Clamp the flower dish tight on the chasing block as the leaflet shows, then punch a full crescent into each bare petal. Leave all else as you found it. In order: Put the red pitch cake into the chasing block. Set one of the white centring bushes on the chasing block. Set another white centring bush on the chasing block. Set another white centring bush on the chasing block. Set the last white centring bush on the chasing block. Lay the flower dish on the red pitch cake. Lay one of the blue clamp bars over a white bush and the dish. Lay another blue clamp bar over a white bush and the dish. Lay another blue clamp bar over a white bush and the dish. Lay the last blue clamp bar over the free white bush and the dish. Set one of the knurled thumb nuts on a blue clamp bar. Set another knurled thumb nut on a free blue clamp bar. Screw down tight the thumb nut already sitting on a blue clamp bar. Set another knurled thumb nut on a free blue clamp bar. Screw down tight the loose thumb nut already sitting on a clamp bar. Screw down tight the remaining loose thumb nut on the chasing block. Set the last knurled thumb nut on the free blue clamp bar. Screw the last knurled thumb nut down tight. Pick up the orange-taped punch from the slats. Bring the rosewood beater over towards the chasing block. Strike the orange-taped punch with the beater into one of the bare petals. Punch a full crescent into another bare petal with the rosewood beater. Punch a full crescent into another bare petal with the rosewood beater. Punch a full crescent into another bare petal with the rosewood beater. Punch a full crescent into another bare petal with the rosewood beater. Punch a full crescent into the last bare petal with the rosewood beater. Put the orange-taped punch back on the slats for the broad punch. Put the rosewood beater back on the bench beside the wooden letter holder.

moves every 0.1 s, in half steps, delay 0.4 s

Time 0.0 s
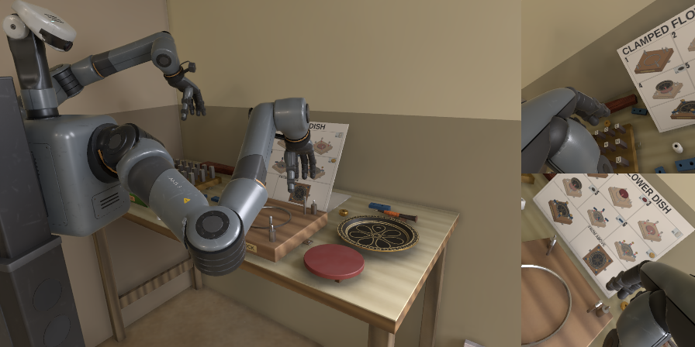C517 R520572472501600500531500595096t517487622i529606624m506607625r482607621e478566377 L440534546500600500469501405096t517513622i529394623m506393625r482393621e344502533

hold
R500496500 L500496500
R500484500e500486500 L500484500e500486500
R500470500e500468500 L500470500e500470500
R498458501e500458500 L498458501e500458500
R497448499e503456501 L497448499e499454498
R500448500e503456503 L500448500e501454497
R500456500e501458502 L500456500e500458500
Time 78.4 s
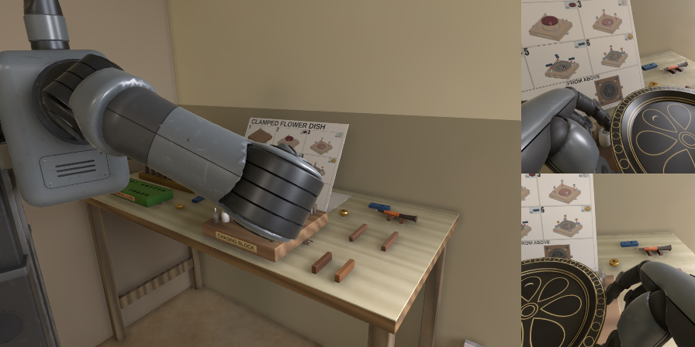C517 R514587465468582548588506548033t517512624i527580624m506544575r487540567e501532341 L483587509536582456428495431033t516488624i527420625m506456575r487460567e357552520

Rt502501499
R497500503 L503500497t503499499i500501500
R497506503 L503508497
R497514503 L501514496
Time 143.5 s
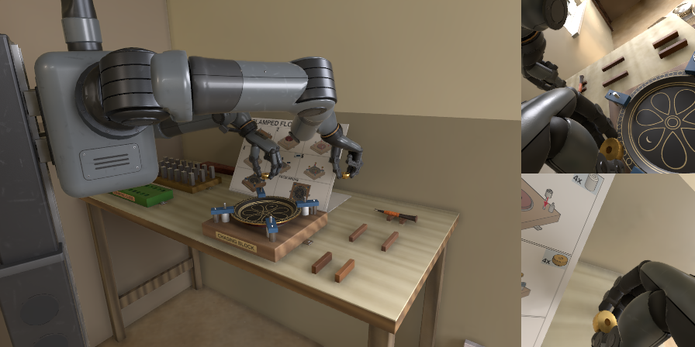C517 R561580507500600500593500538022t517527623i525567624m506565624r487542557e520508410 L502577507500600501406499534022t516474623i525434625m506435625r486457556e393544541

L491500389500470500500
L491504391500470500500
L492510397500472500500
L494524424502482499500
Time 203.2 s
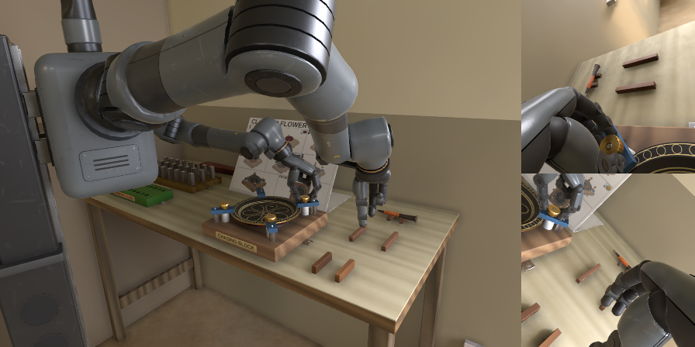C517 R553579428500600499541500591044t516516623i526577624m506577625r487540566e504492336 L528591490500600501400500500019t520469622i525432624m506435624r486457556e424543535

L505494496500538500500t497465483i499520493
L502494495499538498500
L502494495499540498500
L502496495498540501500t493465483m500513494
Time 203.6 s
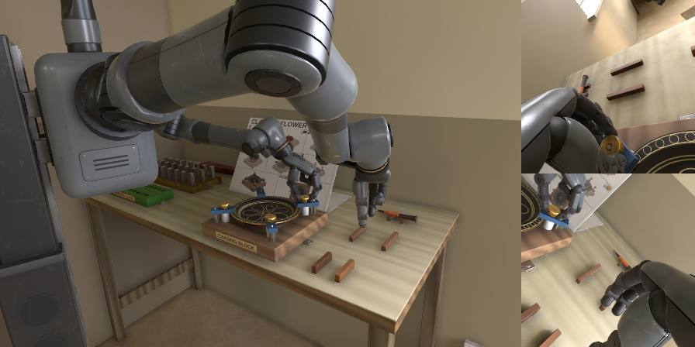C517 R553579428500600499541500591044t516516623i526577624m506577625r487540566e504493336 L528591490500600501402500520019t522470623i525432624m506436624r486457557e424541536

L502496493498540501500
L502496493500536500500
L502496493499524498500
L498496488t504465484i498525492m500512495
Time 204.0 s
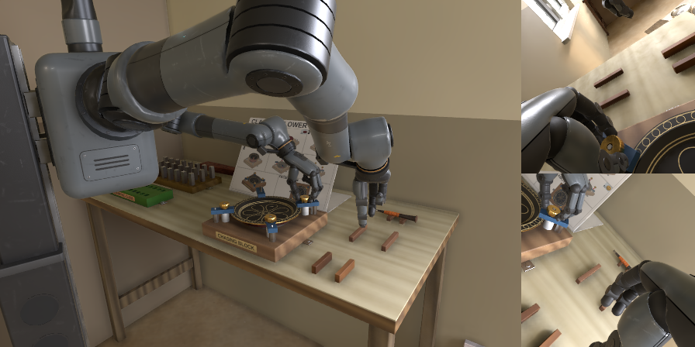C517 R553579429500600499541500591044t516516623i526577624m506577625r487540566e504492336 L528591490500600501410500544018t524470623i525432624m506437624r486457557e425536538

Lt512472488i498526491m500510497
Lt516476489i498523492m500511495
L483500495t512484492i499518493
R494496502 L476500492499502504500t508496499i499508497m500503497r500501503
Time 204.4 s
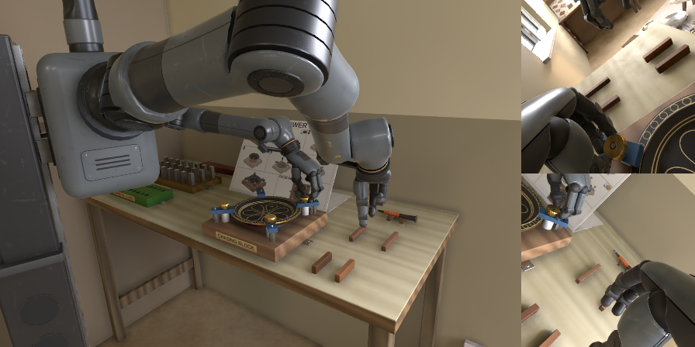C517 R554580429500600499541501591044t516516623i526577624m506577625r487540566e504493336 L530591491500600500420500560004t505459618i525433624m506444621r486457557e427533538

R494496502 L473500488t508519507i501493500m500489501r500503507
R494496500 L472500487t506533509i501486501m500482502r500501507
Lt507539509i501485501m500485501r500502507
Lt511541507
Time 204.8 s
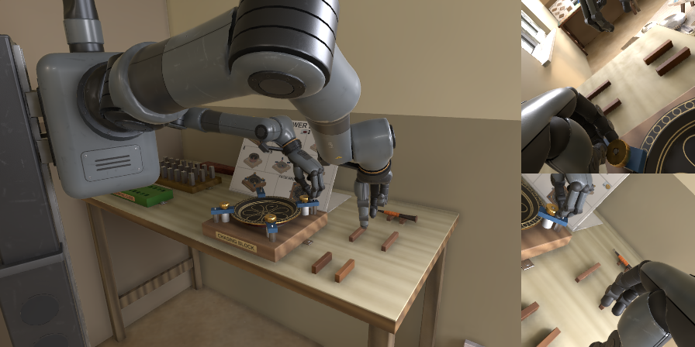C517 R554580428500600499541500591044t516516623i526577624m506577625r487540566e504493336 L530590490501600501420501560000t507448615i525438624m506442623r486457557e428533538

Lt512533503i500497500r500501503
L503504501t508510501
R506502498 L506502500500496500500t503495500e503494501
L504500499500480500500t500490500
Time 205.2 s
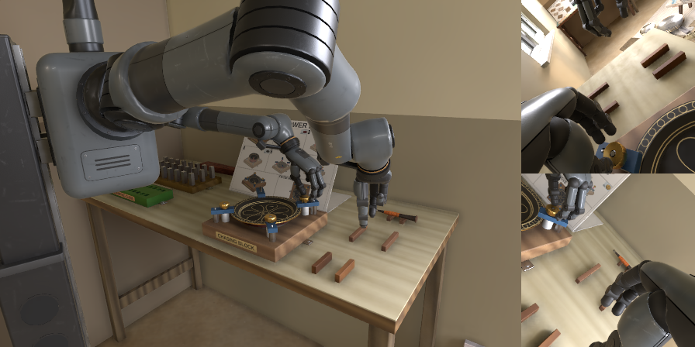C517 R553579429500600500541500591044t516516623i526577624m506577625r487540566e504493336 L527589489500600501421500561033t509474622i526424625m506425625r487460565e427532539

L499500498500464500500t498492500
L498502501500452500500
L501502502502446499500
L503504503502444499500t500499500
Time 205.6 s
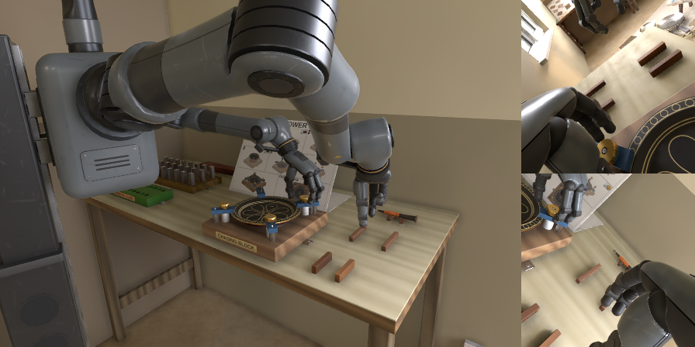C517 R553580428500600499541500591044t516516623i526577624m506577625r487540566e504493336 L527590489499600501419499558049t518489624i526423625m506423624r487460567e427532539

L503504503500442500500
L503506509500440500500
R499500504 L501508508500444500500m500498501
L499508504500454500500
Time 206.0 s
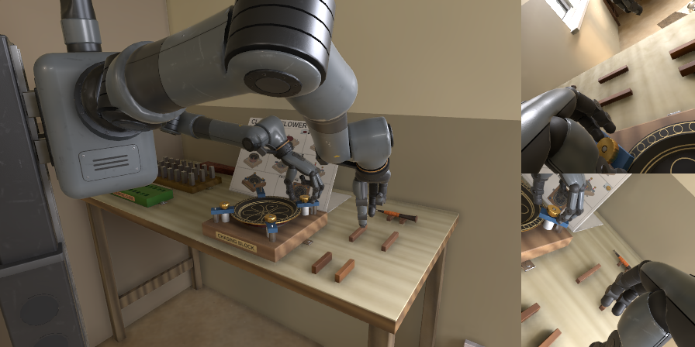C517 R553579428500600499541500591044t516516623i526577624m506577625r487540566e504492336 L527590488499600500403499526044t517484624i526423625m506424624r487460567e424537538

L499506503502468499500
L498506501503482501500
hold
L499504504
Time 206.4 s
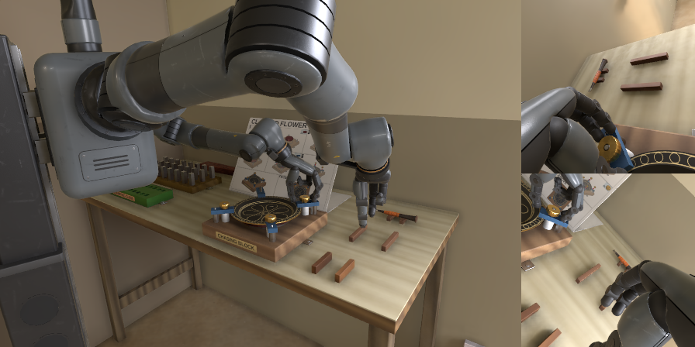C517 R553579428500600499541500591044t516516623i526577624m506577625r487540566e504493336 L528591489500600500401500484043t517483624i526423625m506423625r487460567e425544533

Lt500496500i500504500m500504500
Lt500491500i499510500m500510500
Lt500488500i499512500m500512500
Lt500489500i499513500m500512500
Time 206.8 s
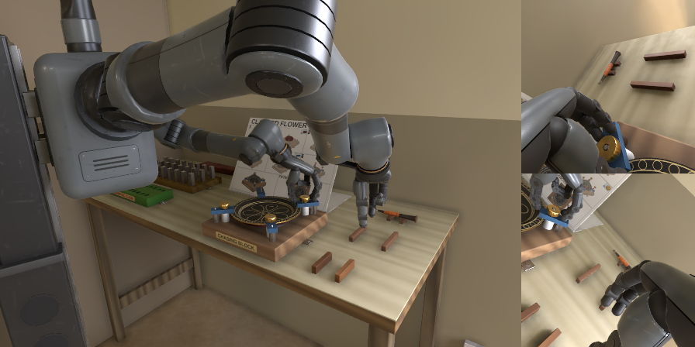C517 R553579428500600500541500591044t516516623i526577624m506577625r487540566e504493336 L528591489501600500404501473044t517483624i526423625m506422625r487460567e426547531

Lt500491500i500504500m500500499
R499500498 L497506499t501497499i500504499m500503498r500500499
Lt502481493i499512496m500511495r500500497
Lt504468485i498520492m500519492
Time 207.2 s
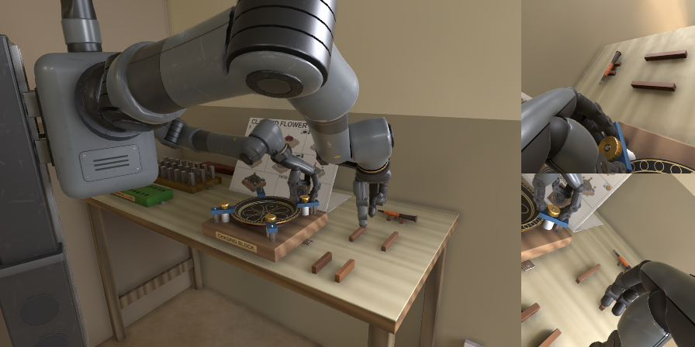C517 R553579428500600500541500591044t516516623i526577624m506577625r487540566e504493336 L528591489501600501404501473026t517474624i525431625m506431625r487460567e426547531

Lt504465483i498522491m500520491r500500497
Lt505463482i498524491m500521491r500500497
Li498523492r500500497
Lr500500497
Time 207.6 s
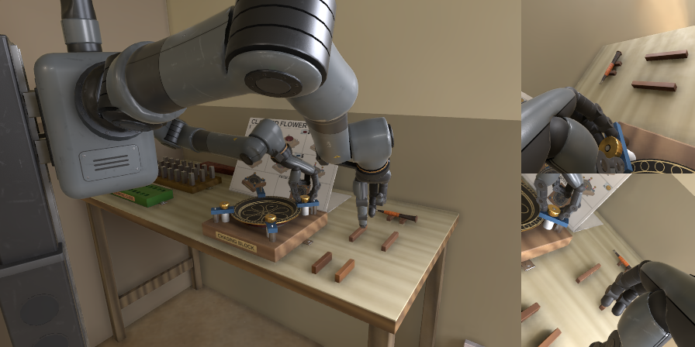C517 R553579428500600500541500591044t516516623i526577624m506577625r487540566e504492336 L528591489501600501404501473021t517471623i525433625m506433624r487460565e426547531

Lr500500497
L498504501499506503500
L499502503499522503500r500499497
L501500502499534503500
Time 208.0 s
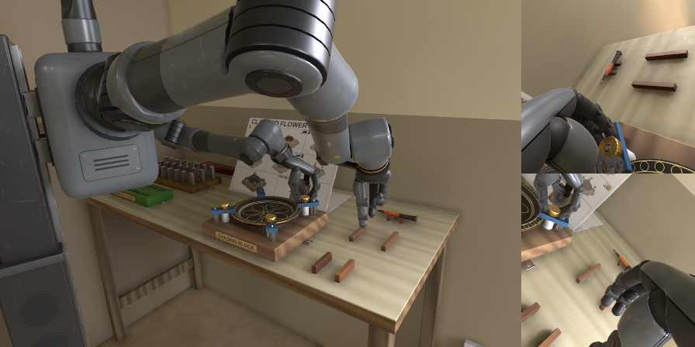C517 R553580428500600499541500591044t516516623i526577624m506577625r487540566e504492336 L528591489501600501404501473020t517470623i525433625m506434624r487460562e426547531

L501500502499540503500
L500500500498538501500t501463482m500518492r500499499e497474520
L500500500500528500500
L501500502500518500500
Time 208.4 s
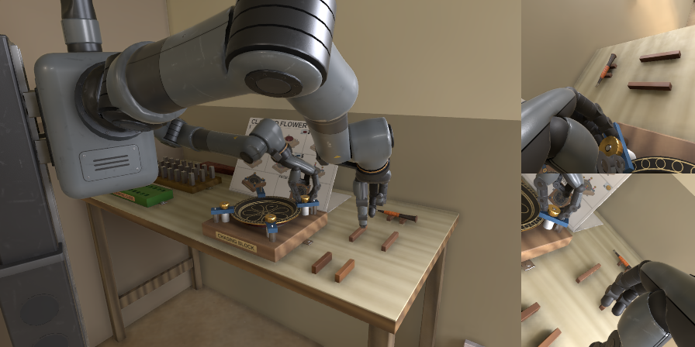C517 R553580428500600500541500591044t516516623i526577624m506577625r487540566e504492336 L528591490500600500402500482020t519470623i525433625m506435624r487459558e425546532

L501500502500514500500
L499500503500514500500t498463482r500499500
L499500503500514500500
L500500500500498500500
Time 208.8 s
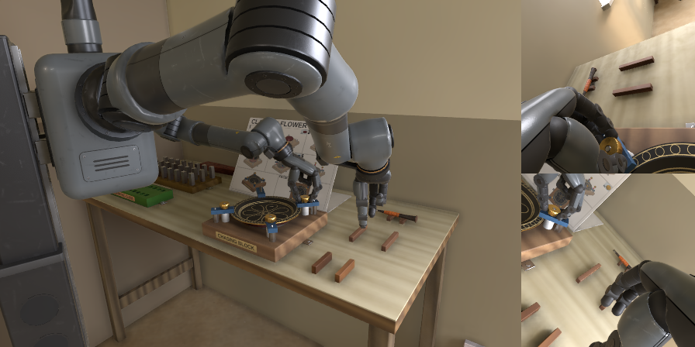C517 R553580428500600500541500591044t516516623i526577624m506577625r487540566e504493336 L528591489500600500400500505019t522470623i525435625m506435624r487458557e424542535

Lt496463482
hold
hold
hold
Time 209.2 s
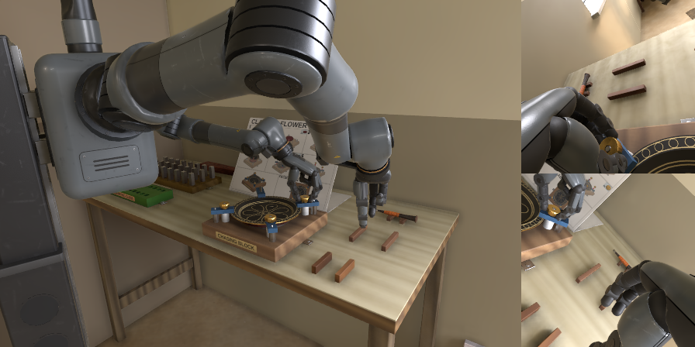C517 R553579428500600500541500591044t516516623i526577624m506577625r487540566e504493336 L528591490500600500401500513019t522470623i525435625m506435624r486457557e424540537

L503498501500516500500
L503496503500532500500
L503496503500538500500
L503496501500536500500
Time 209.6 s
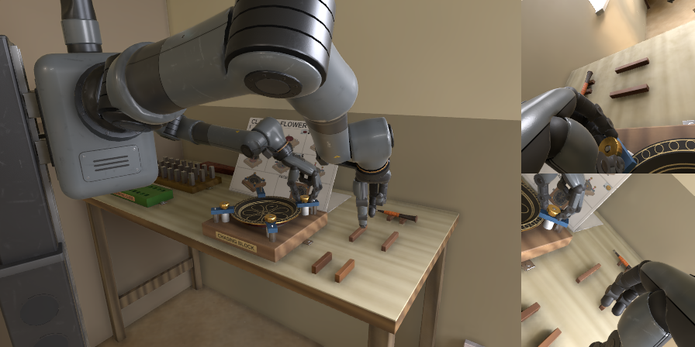C517 R553579428500600499541500591044t516516623i526577624m506577625r487540566e504493336 L528591489500600500400500509019t517471623i525435625m506435624r486457557e424541536

L503496501499538498500
L502496499499538498500
L501496497500538500500
L500496494500540500500i498525491m500513494
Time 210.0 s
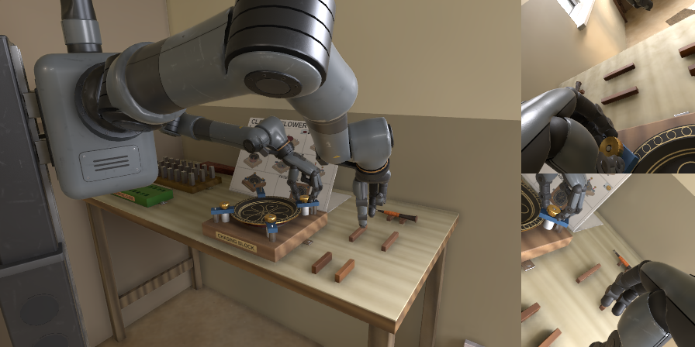C517 R553579428500600499541500591044t516516623i526577624m506577625r487540566e504493336 L528591490500600500404500529019t518471623i525434625m506436624r486457557e424538538

L497496492501538502500
L492496490499536503500t514470486i498527491m500514494
L490496489498524501500
Lt512482492i498524491
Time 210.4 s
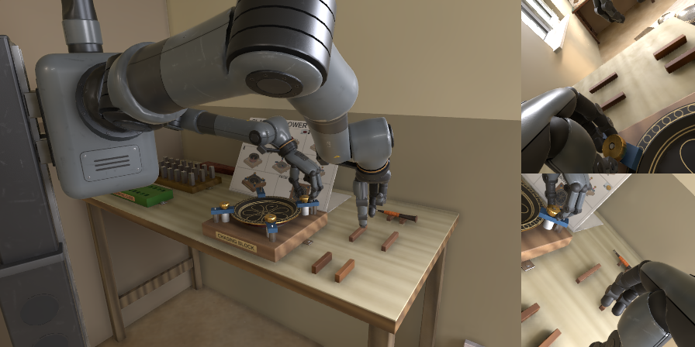C517 R553580429500600499541500591044t516516623i526577624m506577625r487540566e504493336 L529591491501600501415500552012t508466621i525433625m506442622r486457557e426533539

Lt512481491i498525490m500516492
Lt512480490m500517491
R496496499 L483502493t510481491i498524491
L483492493t508488495i498520492m500513493r500501502
